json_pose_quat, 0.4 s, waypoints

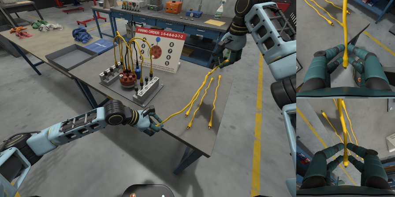R 603 -343 300, 5 -8 -100, 84 54 -1, 4, tips 19 -10 129, 19 10 129, -19 12 130, -19 -12 130. L 387 -42 113, 14 -72 -68, -98 -19 0, 3, tips 18 11 130, 19 -9 129, -19 -13 131, -19 13 131. Base. Head 0 49. Camera 133 2 590, 66 0 -75, 0 -100 0
{"right": {"position": [0.603, -0.343, 0.300], "rotation": [0.040, 0.478, 0.877, -0.025], "gripper": 0.004, "thumb": [0.019, -0.010, 0.129], "index": [0.019, 0.010, 0.129], "middle": [-0.019, 0.012, 0.130], "ring": [-0.019, -0.012, 0.130]}, "left": {"position": [0.387, -0.042, 0.113], "rotation": [0.253, 0.708, -0.582, 0.309], "gripper": 0.003, "thumb": [0.018, 0.011, 0.130], "index": [0.019, -0.009, 0.129], "middle": [-0.019, -0.013, 0.131], "ring": [-0.019, 0.013, 0.131]}, "base": [0.000, 0.000, 0.000], "head": [-0.002, 0.851]}

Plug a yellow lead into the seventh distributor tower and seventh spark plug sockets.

{"right": {"position": [0.603, -0.344, 0.300], "rotation": [0.039, 0.478, 0.877, -0.024], "gripper": 0.000, "thumb": [0.019, 0.010, 0.118], "index": [0.019, -0.020, 0.109], "middle": [-0.019, -0.021, 0.109], "ring": [-0.019, 0.022, 0.109]}, "left": {"position": [0.387, -0.043, 0.113], "rotation": [0.252, 0.708, -0.582, 0.309], "gripper": 0.000, "thumb": [0.018, -0.007, 0.121], "index": [0.019, 0.016, 0.114], "middle": [-0.019, 0.018, 0.114], "ring": [-0.019, -0.017, 0.114]}, "base": [0.009, 0.035, -0.041]}
